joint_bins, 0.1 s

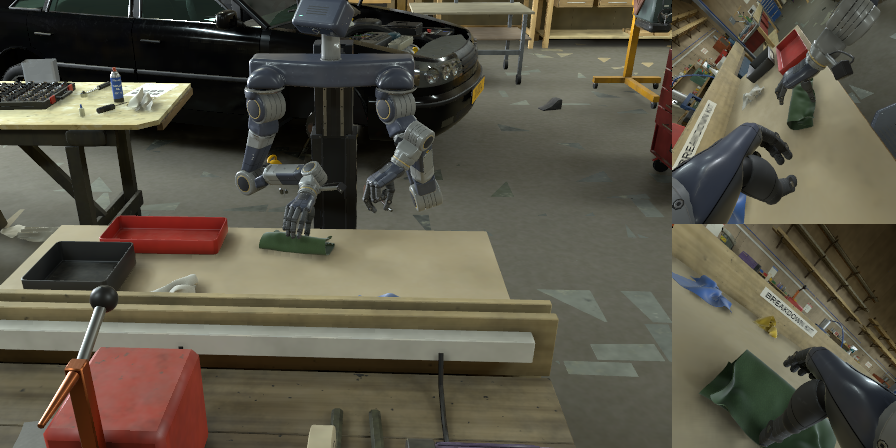R joints -49 -15 -7 118 -63 -74 68, 384 -72 862, 49 -9 -86, 85 -16 50, 94, tips 15 -8 124, 21 101 125, 4 101 125, -13 101 122, -27 97 106. L joints 40 33 -32 118 62 -115 -43, 385 162 962, 9 2 -100, -27 96 0, 22, tips 15 -29 124, 24 -65 125, 6 -66 125, -10 -40 66, -22 -39 60. Torso joints 563. Base. Camera 2168 138 1744, -90 -5 -43, -5 100 -1

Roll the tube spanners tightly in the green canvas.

127 128 127 128 127 127 129 251 128 128 128 128 128 128 128 128 128 128 128 128 128 128 128 128 128 128 128 128 128 128 58 128 128 128 128 128 128 128 128 128 128 128 128 128 128 128 128 128 128 128
